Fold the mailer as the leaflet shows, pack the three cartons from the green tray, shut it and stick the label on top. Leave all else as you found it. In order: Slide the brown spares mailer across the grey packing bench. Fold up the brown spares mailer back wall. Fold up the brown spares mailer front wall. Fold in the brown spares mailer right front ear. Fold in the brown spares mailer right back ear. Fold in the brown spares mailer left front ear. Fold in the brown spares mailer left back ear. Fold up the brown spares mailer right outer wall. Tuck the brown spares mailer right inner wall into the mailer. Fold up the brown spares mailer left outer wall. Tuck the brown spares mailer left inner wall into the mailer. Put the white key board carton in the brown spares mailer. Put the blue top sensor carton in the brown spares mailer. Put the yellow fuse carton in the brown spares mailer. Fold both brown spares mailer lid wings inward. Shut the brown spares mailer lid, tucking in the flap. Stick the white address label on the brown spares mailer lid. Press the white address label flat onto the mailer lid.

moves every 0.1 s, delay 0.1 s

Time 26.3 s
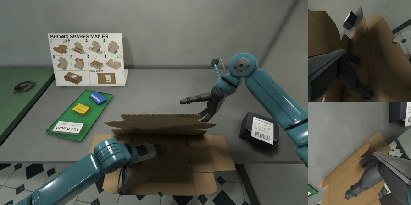C544 R527605342414549486550586488092t515493624i521602626m504598625e593577292 L490643317489597520413500451096t513510623i520393623m504393624e415609258 E500545

R473525507495497477500m499504500e464478528 Lt502502499
R475527507496496477500m500504500e459480525
R478531507498495477500m500504500e456484520 Lt502503499i501500500
R481532503501495477500e457490514 Lt502500500i501502501m500500501
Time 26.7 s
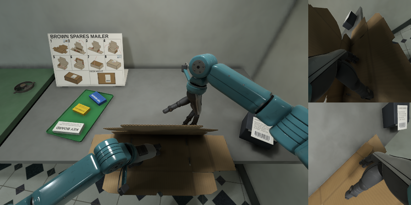C544 R518617344435573478576564488093t515493624i521602626m504600625e576569302 L490643317489597520413500451096t513511622i520392623m504392624e415608258 E500545

R484530494504495478500m500504500e466493509 Lt502498501i501504501m500501500
R488526487504496481500e476498503 Lt502496502i501504502
R493522485503497486500 Lt502497501
R496518487501498491500 Lm500501501
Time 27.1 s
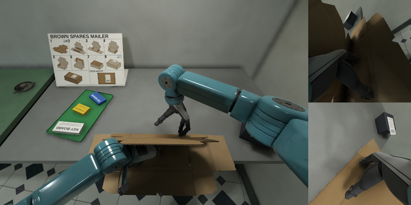C544 R514626341458588480591542495094t515493624i521602626m505601625e566567305 L490643317489597520413500451096t513510623i520392623m504392624e415609258 E500545

R498513491 Lt502499501i501503501
R498510494m498506501 Lt502501500i501502500
Rm497507501 Li501501500m501500500
Rm496508501 Lt502502499m500499500
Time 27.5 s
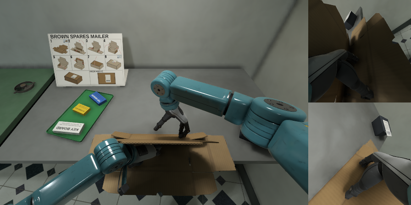C544 R514628339465592480594535498092t515493624i521602626m507598624e563567305 L490643317489597520413500451096t513510623i520392623m504393624e415609258 E500545

R499508497m496509501 Lt502503499i501500500
R501501504498503509500m495509501
R504492513498505517500m495510501 Lt503502500i501501501
R508488519498507523500m495509500 Lt503498501i501503502m500501501
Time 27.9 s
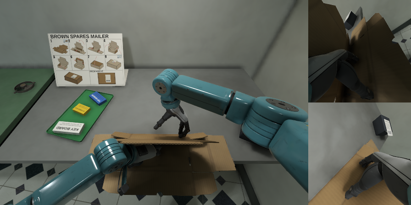C544 R514627341460589480591540496093t515493624i521602626m504600625e564567305 L490643317489597520413500451096t513511622i520392622m504392624e415609258 E500545

R511488520499508525500
R516491522498508526500m499505499 Lt502499501i501503501
R521494524497507525500m500501500 L497513500t502500500i501502500m500500501
R529496524498506522500m501500500 Li501500500
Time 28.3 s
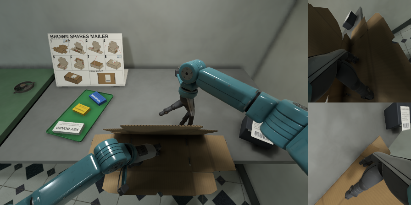C544 R519621351427567484569571485096t515493624i521602626m501607625e577569302 L490643317489597521413501451096t513512623i520394624m504393624e415609258 E500545

R537497522500505519500m501498500 Lt502501499m500499500
R546497519502504516500m502498500
R551497516503503513500m502497500
R553495513504501510500 Lt502501500
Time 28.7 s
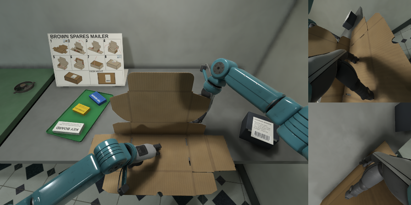C544 R537618359413548489549586483095t515493624i521602626m503605626e587570298 L490644317489597521413500451096t513512622i520393624m504393623e415609258 E500545

R552494510505499508500m501497500
R546489498507493500500e529491489 Lt502500501
R538483483510486490500e539488482
R534480473512483484500
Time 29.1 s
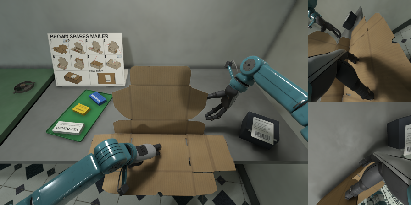C544 R556613357414549486549587496094t516493624i521602626m504602625e599566293 L490643317489597520413500451096t513512622i520393624m504393623e415608258 E500545

R532480472513482484500t499499500 Lt502501500
R522487480510488489500
R509495492504495495500 Lm500499501
hold
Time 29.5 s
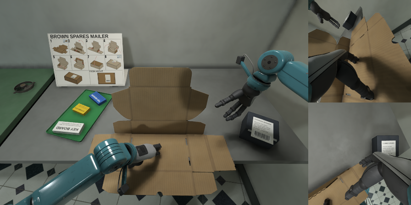C544 R566608349426564480562577518095t515492624i521602626m504602626e611563285 L490643317489597521413501451096t513512623i520393624m504392623e415609258 E500545

Li501499499
Lt502502499
hold
hold
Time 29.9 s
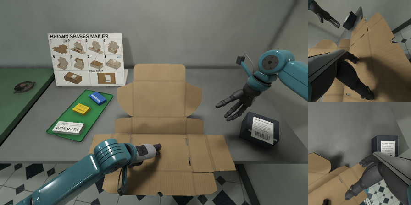C544 R566608349426564480562577517095t515492624i521602626m504602626e611563286 L490643317489597521413501451096t513513622i520393624m504393623e415609258 E500545

R500502503
hold
hold
hold
